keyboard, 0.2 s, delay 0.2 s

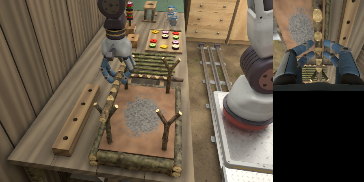R -60 427 622, 1 100 0, -99 1 15, 25, tips 19 -20 147, 18 21 147, -18 21 146, -18 -20 146. Camera 1435, 0 62 79, 100 0 0

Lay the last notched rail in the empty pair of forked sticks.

> d6 r20 w17 q3 z13 index 0 -1 0
